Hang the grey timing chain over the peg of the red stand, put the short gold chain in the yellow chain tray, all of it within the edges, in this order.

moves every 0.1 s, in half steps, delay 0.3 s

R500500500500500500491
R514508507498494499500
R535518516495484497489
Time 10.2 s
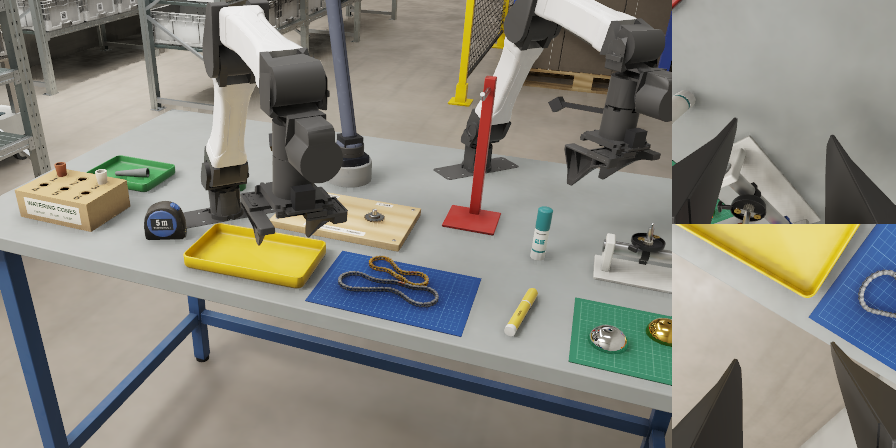C528 R479621465500600502591500540075 L615622526499600502591501540075

R556530527492474494500
R573536538490466492488
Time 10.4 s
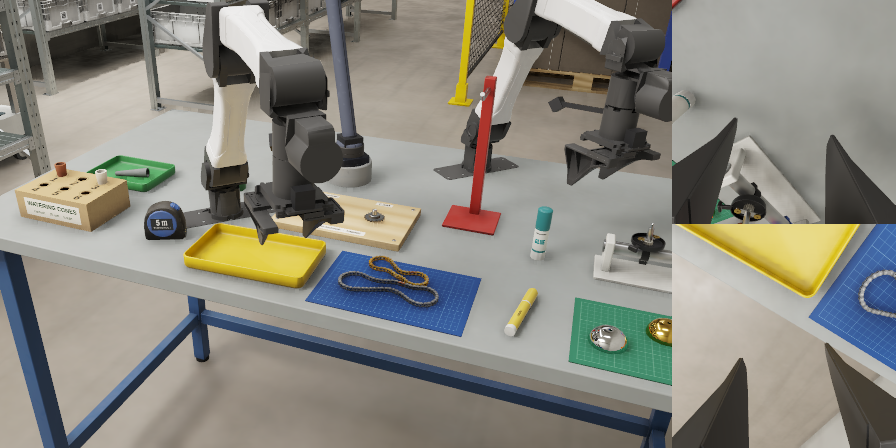C528 R480621466500600502591499541066 L615622526499600502591501540075

R583540544487462491500
R588540546487460491488
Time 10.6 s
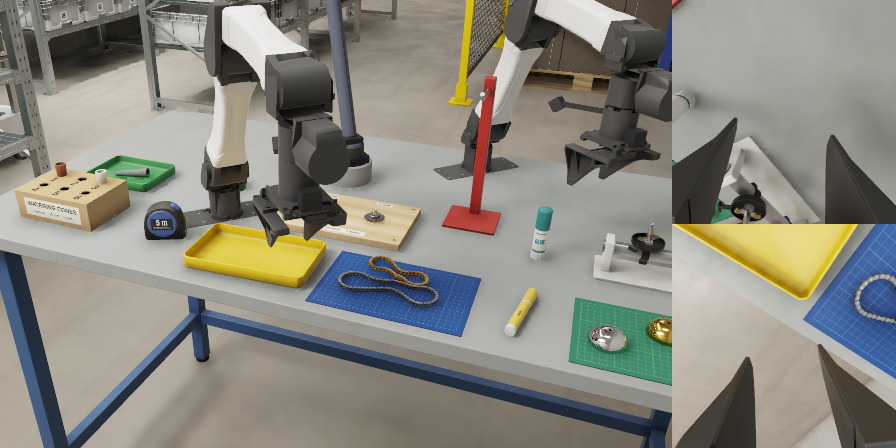C528 R483623467501600501589499545055 L615622526499600502591501540075

R588542548487460491500
R588544548487460491493
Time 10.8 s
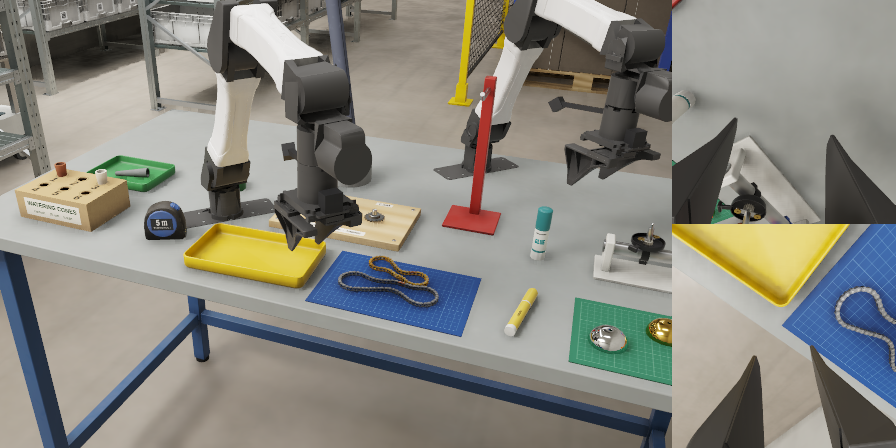C528 R489626470503600498584499554043 L615622526499600502591501540075

R581540546490462492500
R570532541492468494500
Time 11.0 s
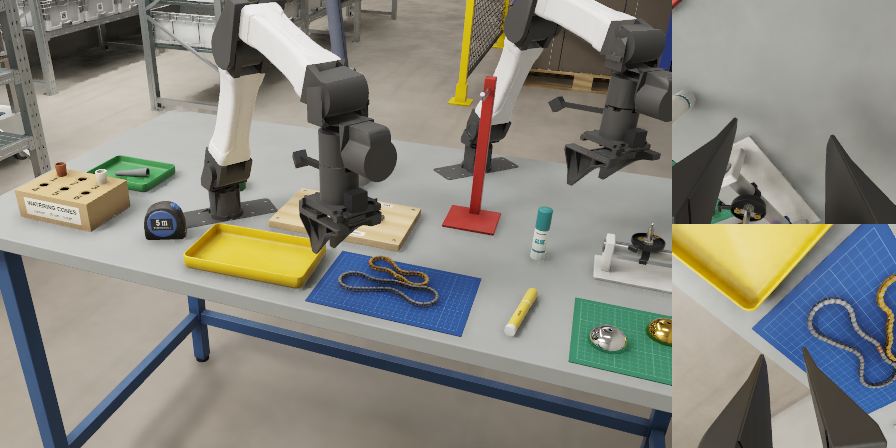C528 R495629473506600495579499562031 L615622526499600502591501540075

R550522529495478495500
R527514516497488497500
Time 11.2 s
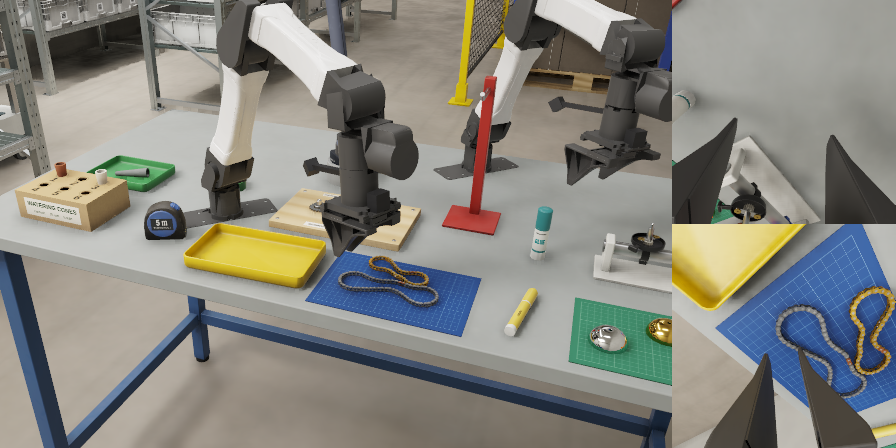C528 R503633477509599492571499571024 L615622526499600502591501540075

hold
hold
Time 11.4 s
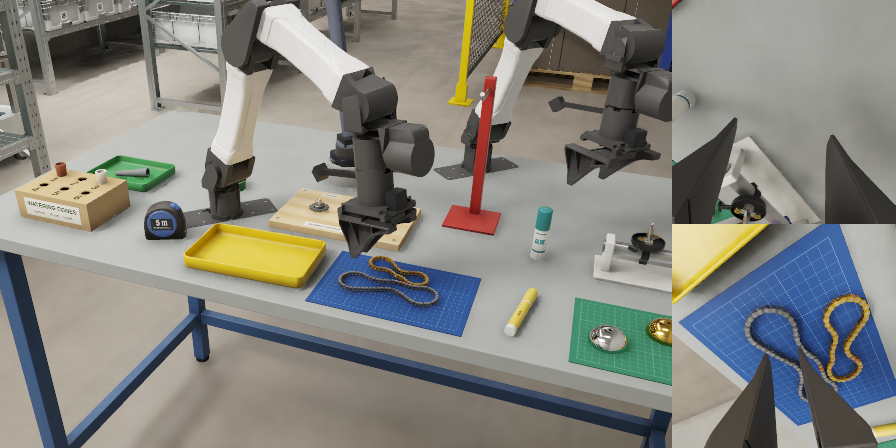C528 R511636481513599490562500578024 L615622526499600502591501540075

R501508504500498502500
R500524500500502502500
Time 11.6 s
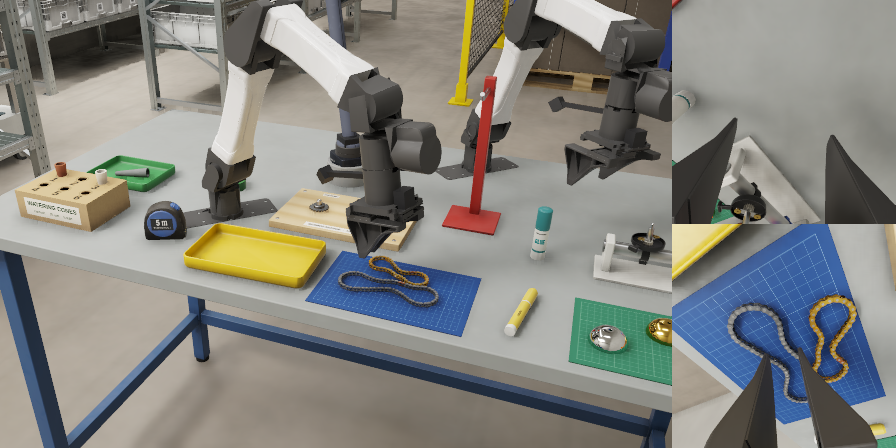C528 R513637482515598490560500580024 L615622526499600502591501540075

R499540494500504502500
R499548494500504502500
R501546494
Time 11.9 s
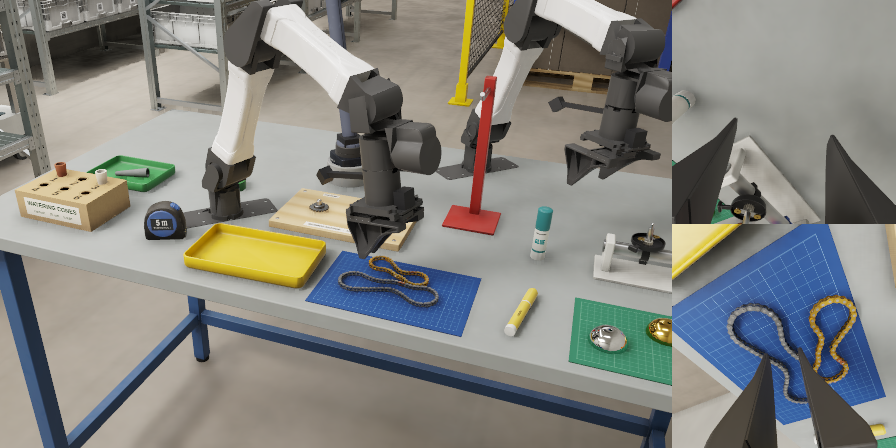C528 R513637482515598490560500580024 L615622526499600502591501540075

R503540495500502500500
R503534495
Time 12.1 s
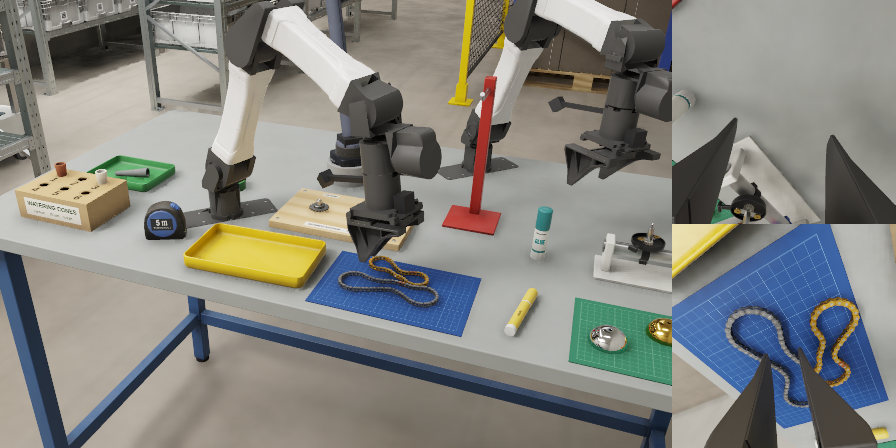C528 R513640482514598489561500580024 L615622526499600502591501540075

R501526496
hold
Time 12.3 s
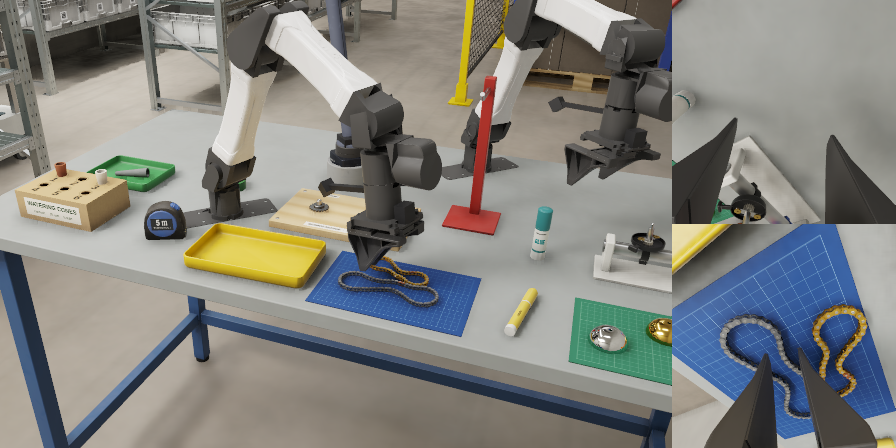C528 R513643482514598490561500579024 L615622526499600502591501540075

hold
R498508499500502502476
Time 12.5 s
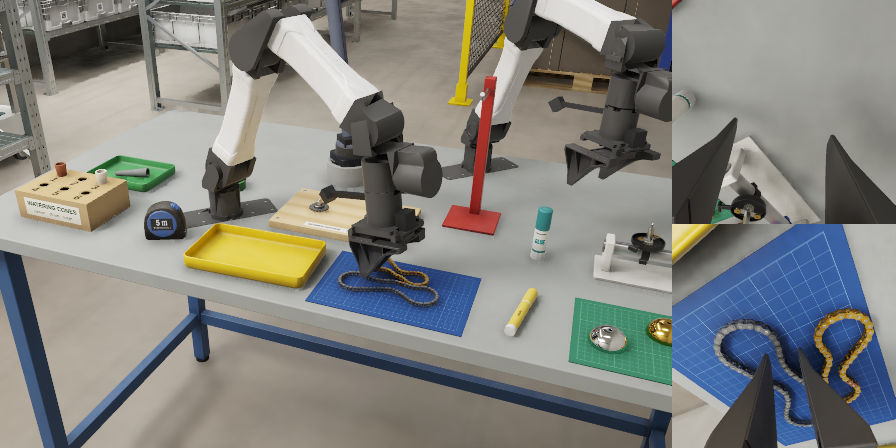C528 R514646481514598489561500579024 L615622526499600502591501540075

hold
hold
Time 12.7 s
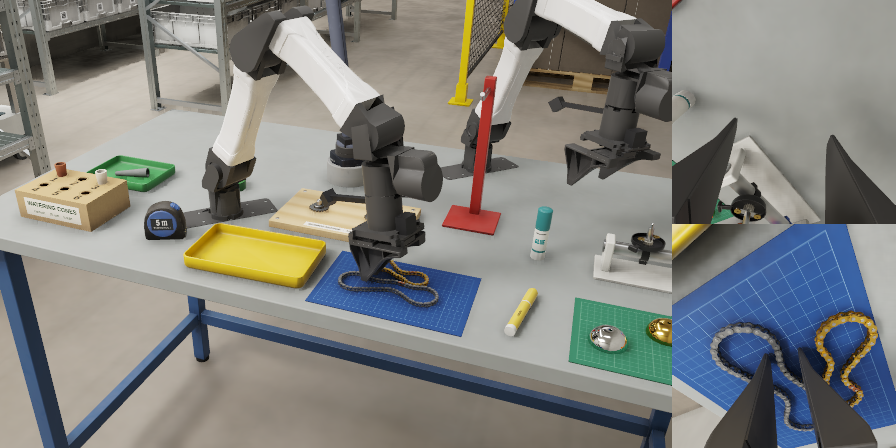C528 R514647481514598489561500579024 L615622526499600502591501540075

hold
hold
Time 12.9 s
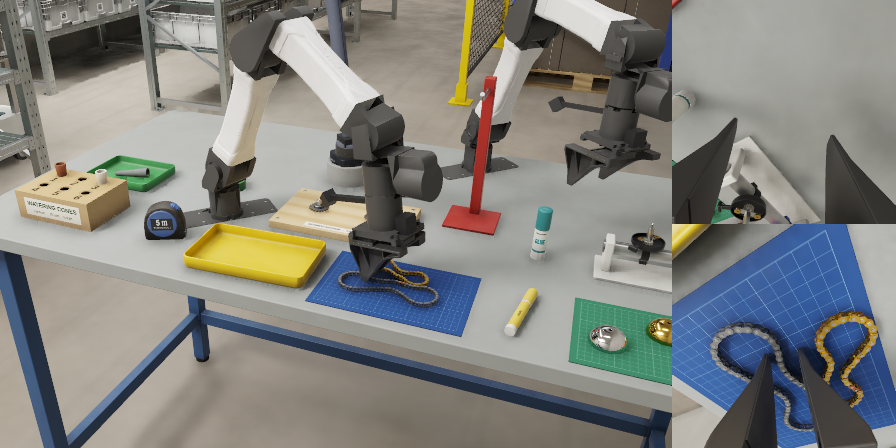C528 R514647481514598489561500579017 L615622526499600502591501540075

hold
R501478498504500491500
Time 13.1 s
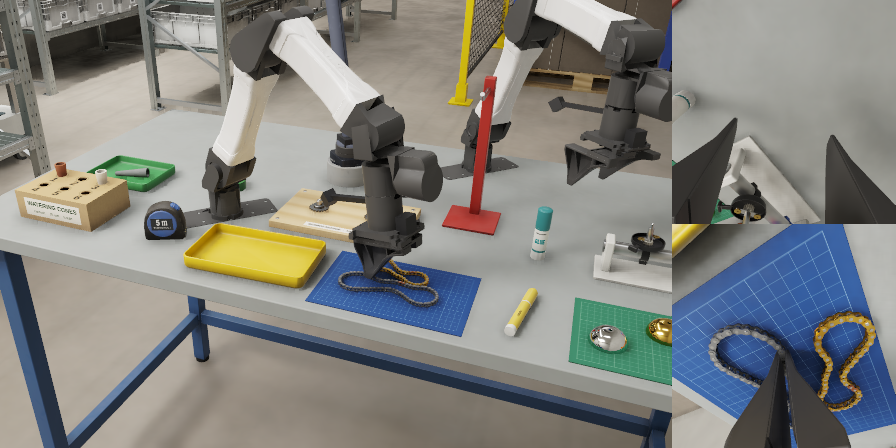C528 R514647481515598490561499579004 L615622526499600502591501540075

R505446497509500479500
R510412498515498468500
R516386496517496461500
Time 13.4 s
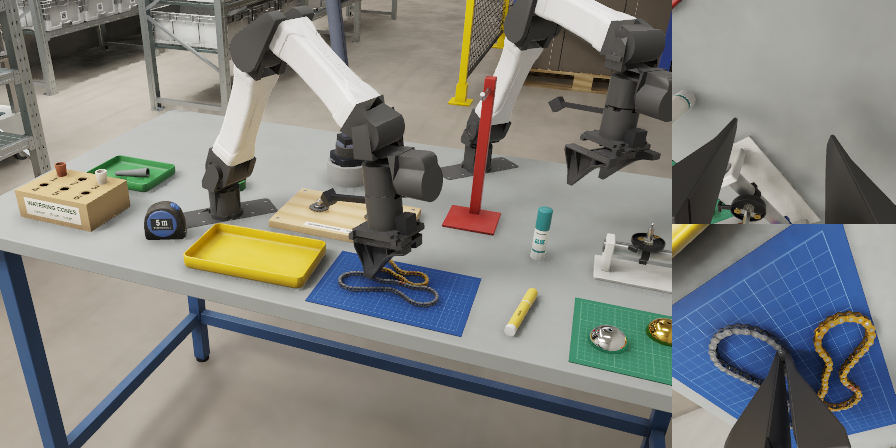C528 R514647481515598490561499579004 L615622526499600502591501540075

R518374498518496456500
R518374500518496456500
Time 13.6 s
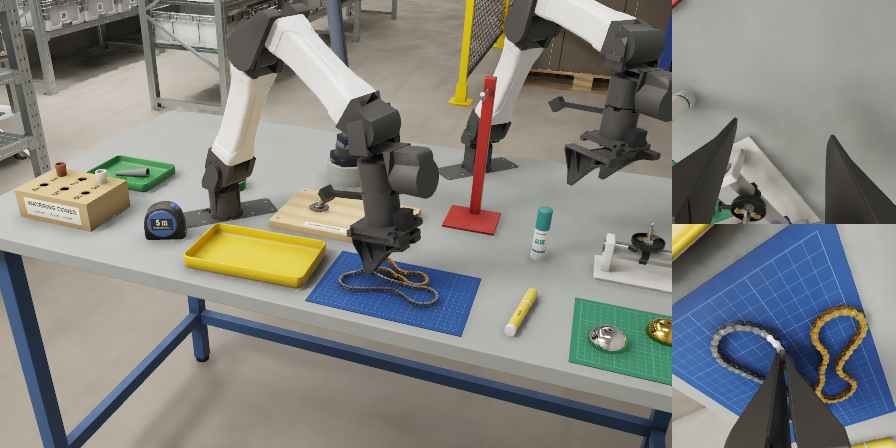C528 R514645482518598493561494579004 L615622526499600502591501540075

R517378504518496456500
R520384507518496456500
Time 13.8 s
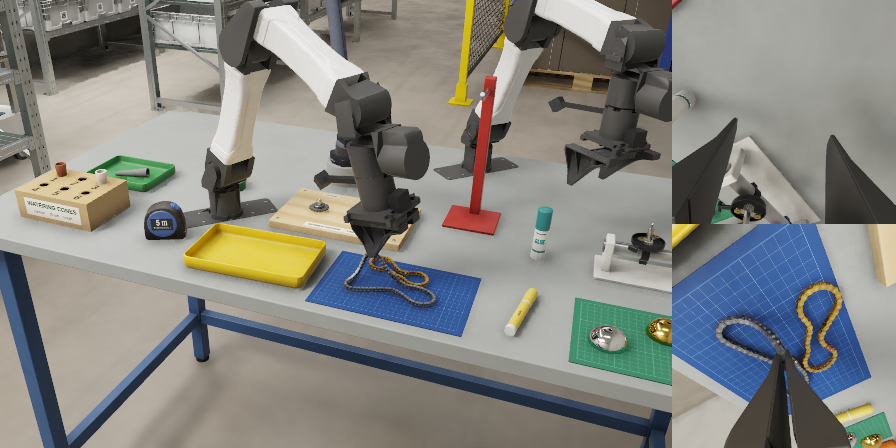C528 R515634481532595499559481579004 L615622526499600502591501540075

R528390514520496456500
R536392522521496458500
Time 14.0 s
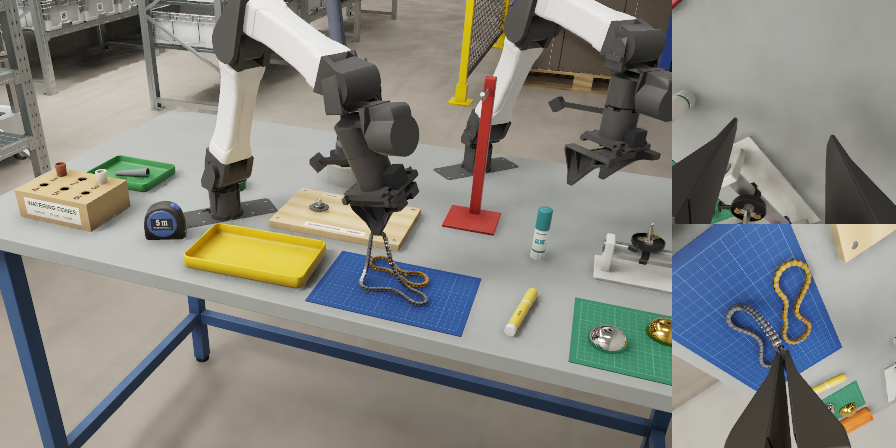C528 R517624481544590505555469578004 L615622526499600502591501540075

R546394536524496463500
R556394550530496470500
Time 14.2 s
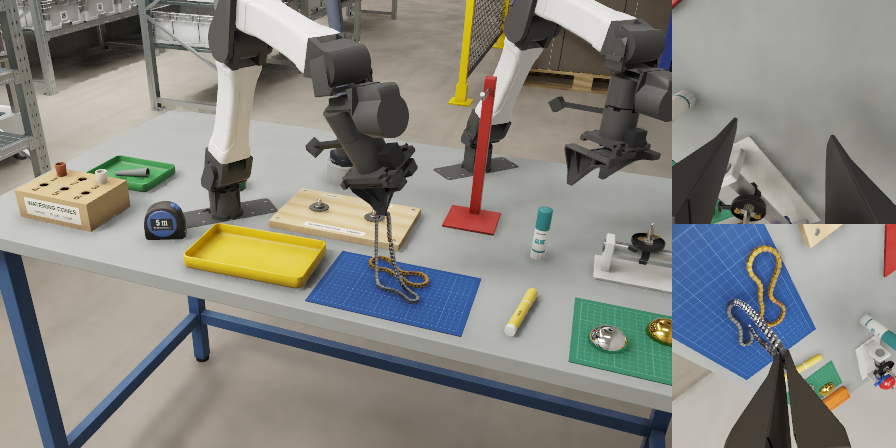C528 R519615482554583511549458576004 L615622526499600502591501540075

R565398562537498476500
R578408576541496484500
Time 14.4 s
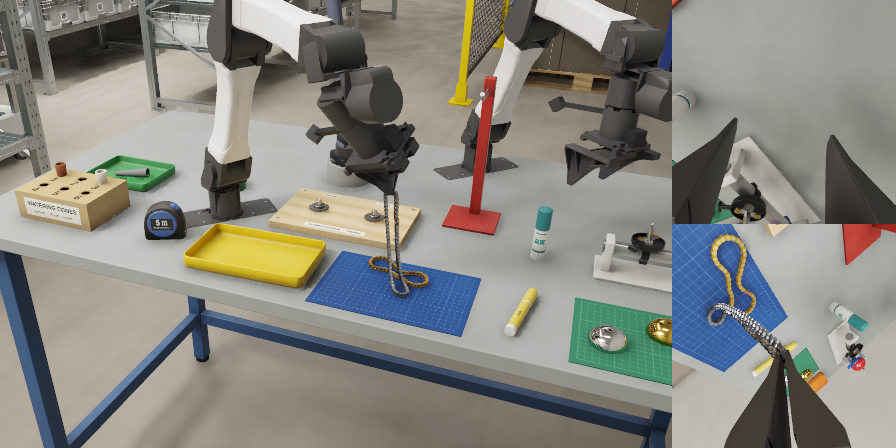C528 R522606484563575517543447574004 L615622526499600502591501540075

R585420584542496488500
R587428588541496490500
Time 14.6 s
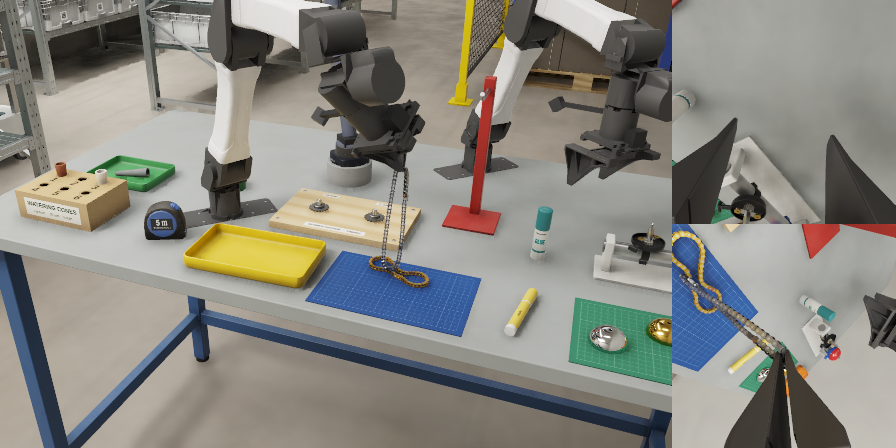C528 R527597488569568524538438569004 L615622526499600502591501540075

R585434588541496490500
R585436586538496489500
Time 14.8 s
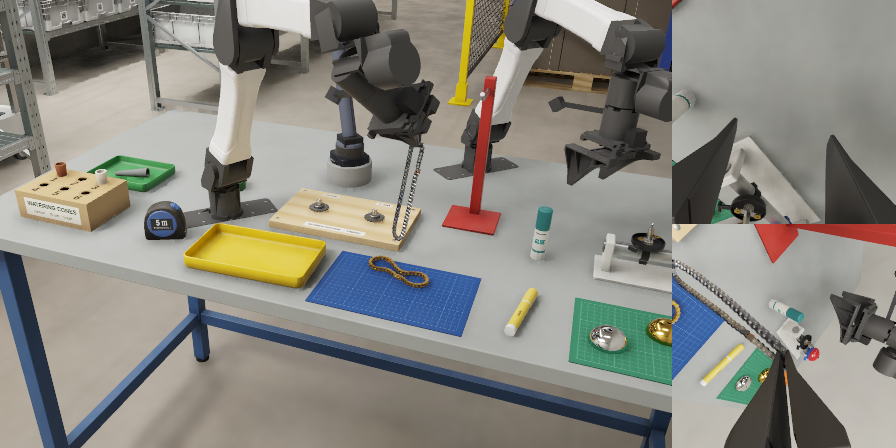C528 R533590494572562532534428561004 L615622526499600502591501540075

R577442578534496489500
R566448568531496490500
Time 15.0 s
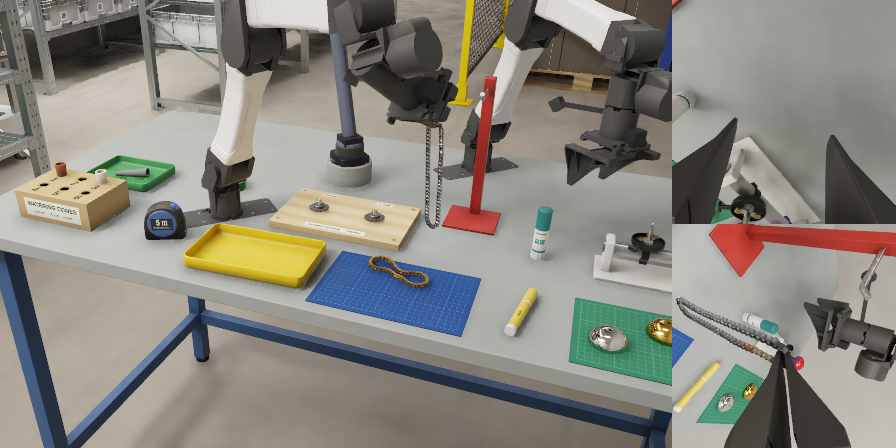C528 R541584502573556540532421552004 L615622526499600502591501540075

R552456553524496490500
R539464540518496491500
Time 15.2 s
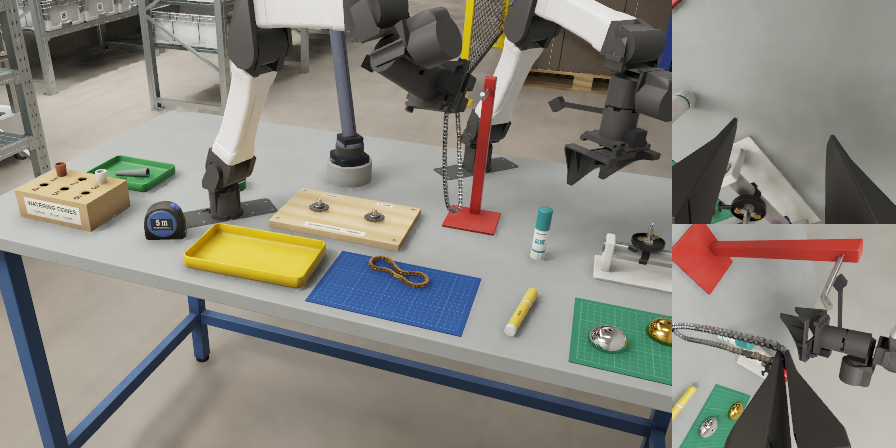C528 R546581507574550545530416545004 L615622526499600502591501540075

R523478525
hold
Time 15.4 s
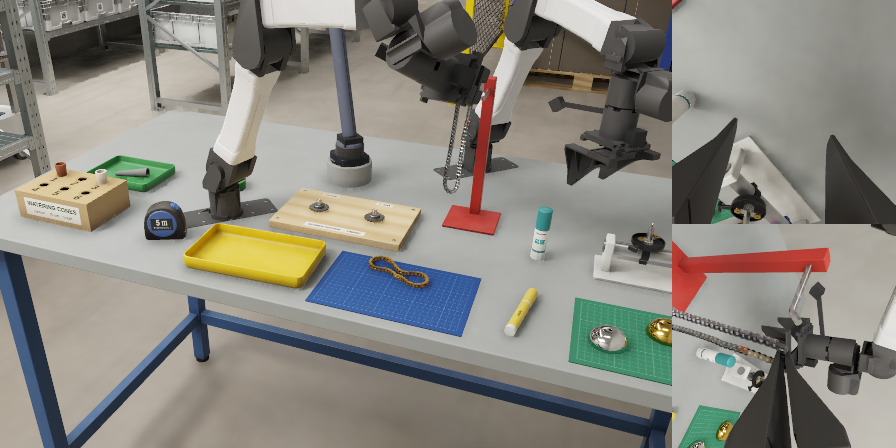C528 R553576514575543551527411536004 L615622526499600502591501540075

hold
R503496503
